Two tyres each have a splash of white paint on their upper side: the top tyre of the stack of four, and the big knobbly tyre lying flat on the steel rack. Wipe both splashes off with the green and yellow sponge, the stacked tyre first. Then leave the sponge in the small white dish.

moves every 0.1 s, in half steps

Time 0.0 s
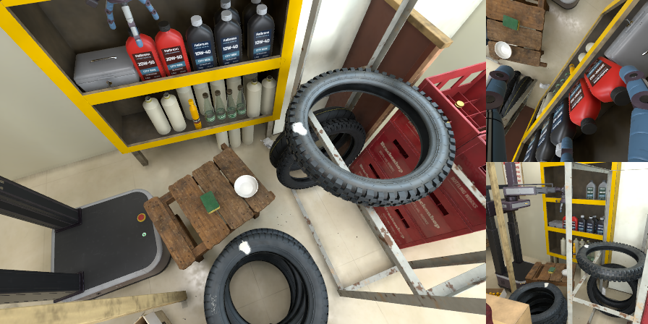C562 R412614436500600500465500594142t500418647i571541647m429541647e397552416

hold
R503500497499504498500t500506500i495497500m505497500
R509500490498512496500t500512500i490494500m510494500
R517500478495528493500t500511500i490494500m510494500
R528498463493546488500t500509499i491495499m509495499
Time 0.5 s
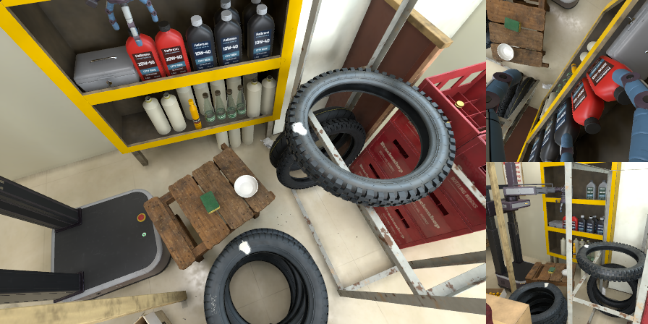C562 R412614435501600499469501595130t500427647i563536647m437536647e397552415

R539498447492566482500t500506500i491495500m509495500
R547496435493580477500t500505500i496498500m504498500
R552494427493590473500t500505500i497498500m503498500
R554490421494594470500t500500501i493496501m507496501
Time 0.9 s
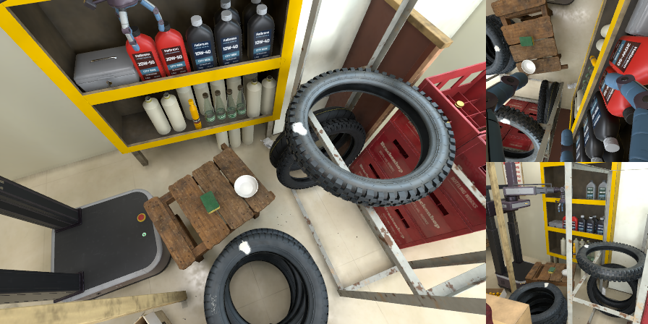C562 R420613425511599492511507599110t500437647i554531647m446531647e398552410

R553488420497596467500t500513501i476486498m524486498
R551486418500596463500t500501500i500500499m500500499
R551484418502596462500t500510499i494496499m506496499
R549482419503594460500t500496499i512507500m488507500
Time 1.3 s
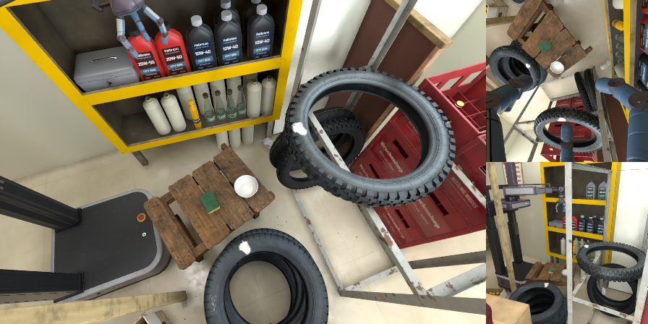C562 R429611412523596482561500579091t500443647i545526647m455526647e399552404

R547478420507592458500
R544476419508590456500
R542474418511590452500
R540472419512588450500t500499500
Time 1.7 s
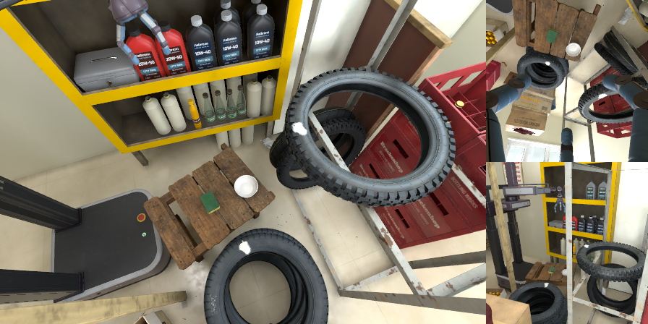C562 R436607398533590471590480539105t500440647i552530647m448530647e399552397

R538472419515586446500
R536468418517584446500
R534466419518582443500
R530464421519580442500
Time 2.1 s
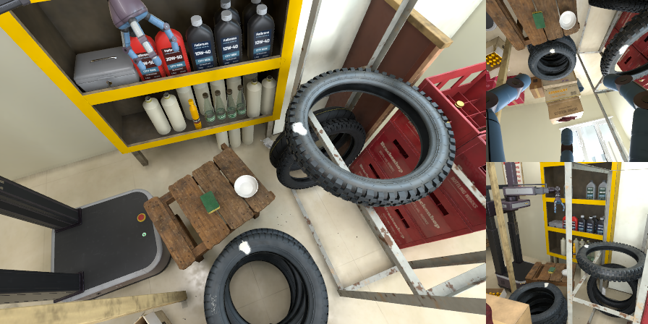C562 R442602385542582461587451492105t500439647i552530647m448530647e399552391

R530462421522578439500
R528462421523576436500
R524458423525574434500
R523456424526572431500
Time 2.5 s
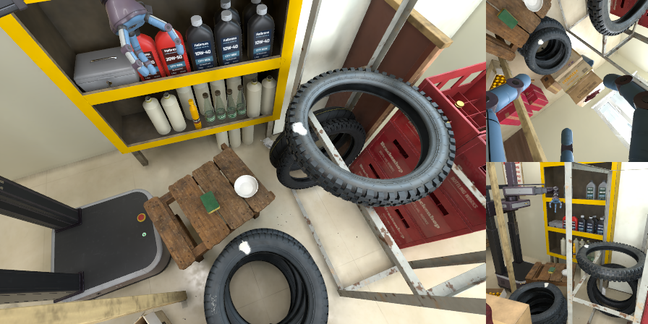C562 R447596372549572450554430453105t500439647i552530647m448530647e399552385

R520454423527568428500
R518454423527566428500
R515452427528562426500
R513452427530560425500
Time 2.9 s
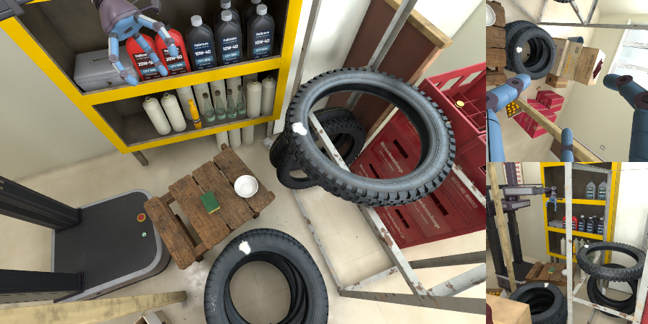C562 R451589359554559440503428431105t500439647i552530647m448530647e399552379

R509452433528552426500
R508456440526546431500
R504464453520536444500
R503472466516526459500
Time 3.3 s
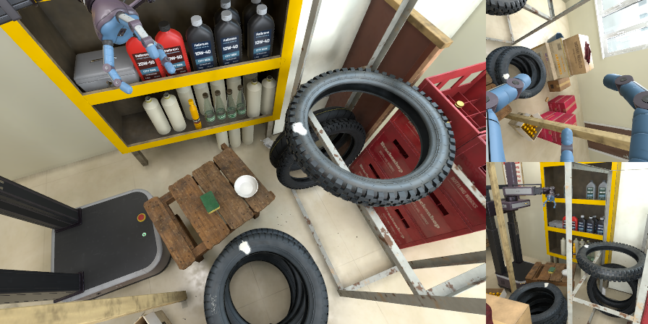C562 R452581349558547433458446427105t500439647i552530647m448530647e398552374

R502482480509516475500
hold
R500496496
R500500500499500498500
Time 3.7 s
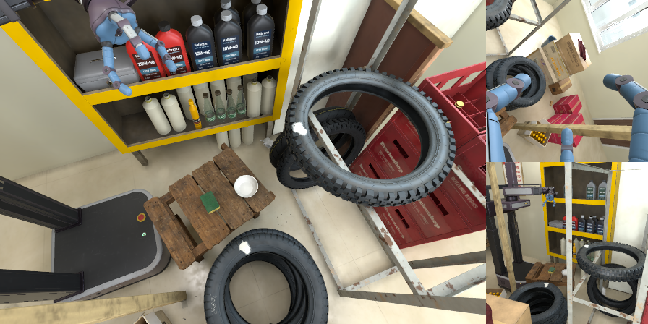C562 R452579346558543431447455428105t500439647i552530647m448530647e398552373

R500500500
hold
hold
R500500500
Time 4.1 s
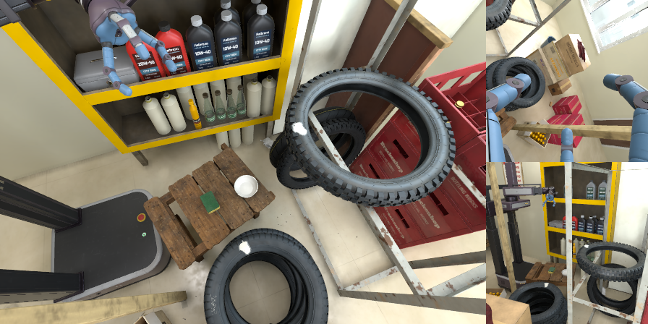C562 R452579346558543431447455428105t500439647i552530647m448530647e397553373

R500504500
R500510500
R500518500e500518500
R500528500e500526500
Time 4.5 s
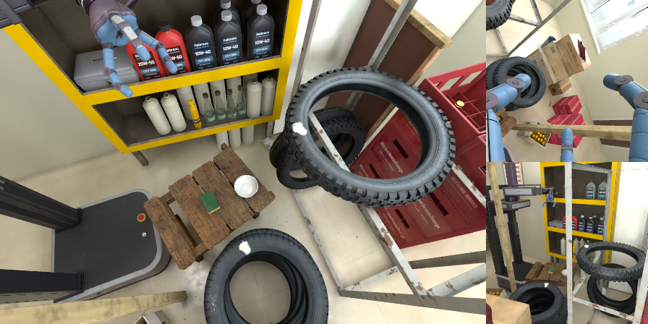C562 R452580346558543431447455428105t500439647i552530647m448530647e397554373

R500536500e500536500
R500546500e500544500
R500552500e500552500
R500560500e499556498
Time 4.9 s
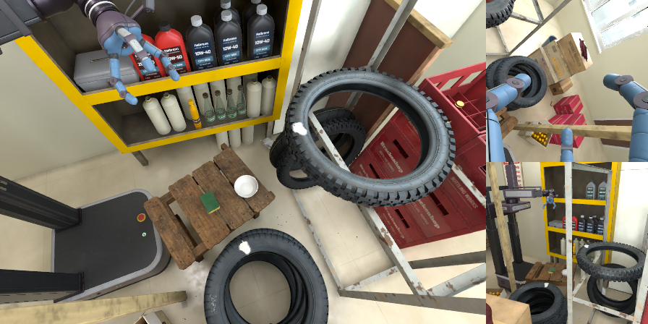C562 R452586346558543431447455428105t500439647i552530647m448530647e397560373

R500568500e501558497
R500572500e501560497
R500572500e501560497
R500568500e501560497
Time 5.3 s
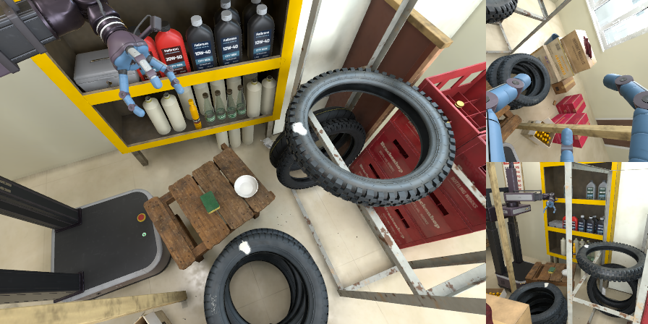C562 R452597346558544431448455427105t500439647i552530647m448530647e397570372

R500568500e501560497
R500566500e499560498
R500568500e501560497
R500568500e499560498
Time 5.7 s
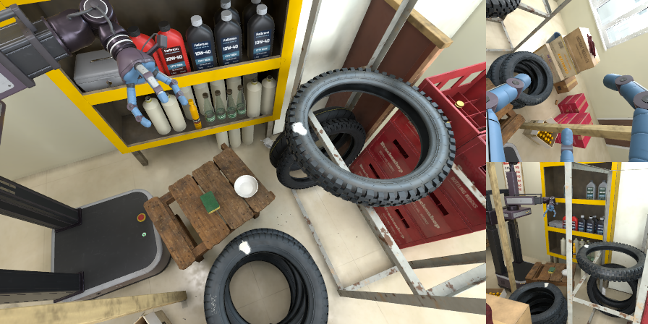C562 R452606346558544431448455427105t500439647i552530647m448530647e397580372

R500566500e499560498
R500566500e499560498
R500566500e499560498
R500564500e500560500
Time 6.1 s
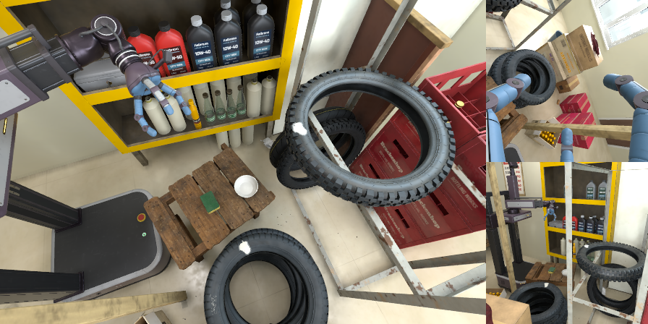C562 R452617346558545431448455427105t500439647i552530647m448530647e397590372

R500566500e500560500
R500566500e499560498
R500568500e499560498
R500568500e501560497
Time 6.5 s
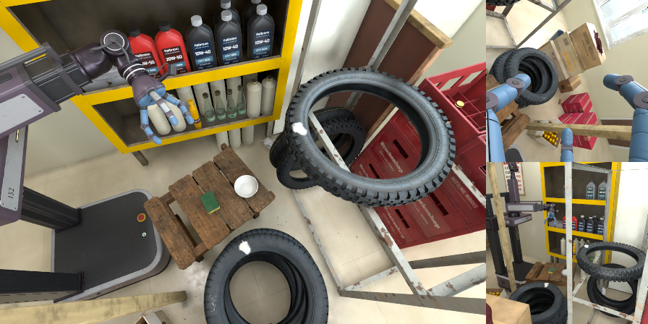C562 R452627346558544431448455427105t500439647i552530647m448530647e397600372

R500564500e500560500
R500564500e500560500
R500564500e500560500
R500566500e499560498
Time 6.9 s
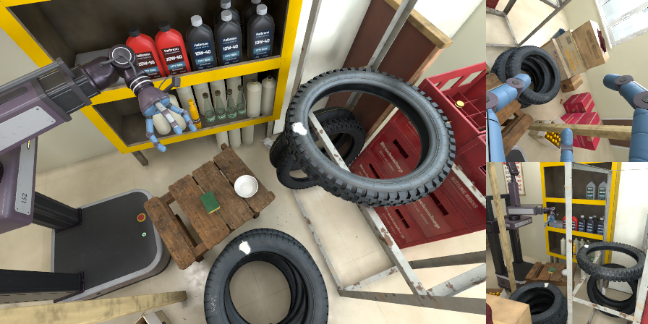C562 R452637346558544431448455427105t500439647i552530647m448530647e397610372

R500566500e499560498
R500566500e499560498
R500568500e501560497
R500566500e499560498
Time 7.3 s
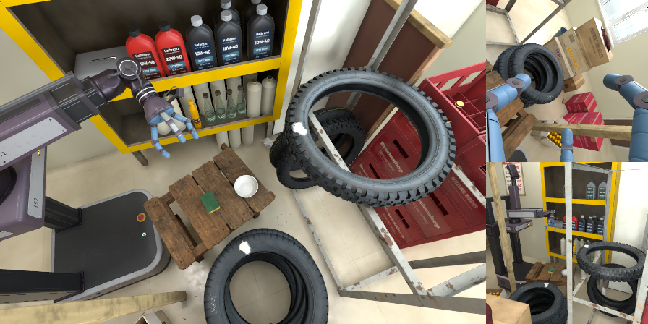C562 R452646346558544431448455427105t500439647i552530647m448530647e397620372

R500566500e499560498
R500566500e499560498
R500566500e499560498
R500566500e499560498
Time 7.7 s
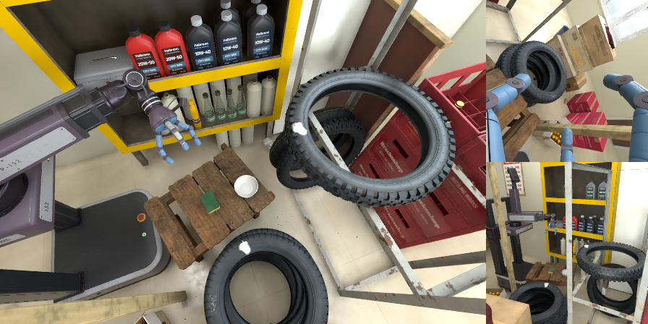C562 R452656346558544431448455427105t500439647i552530647m448530647e397630372

R500566500e499560498
R500566500e499560498
R500566500e499560498
R500564500e500560500
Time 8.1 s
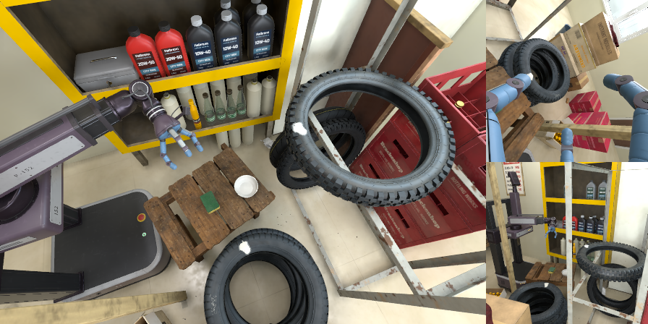C562 R452667346558544431448455427105t500439647i552530647m448530647e397640372

R500558500e500560500
R500552500e498558501
R500542500e498548501
R500532500e500534500
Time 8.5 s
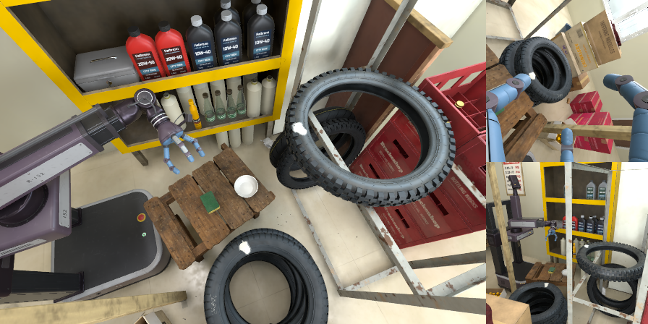C562 R452676346558543431447455428105t500439647i552530647m448530647e397650373

R500522500e500522500
hold
hold
hold
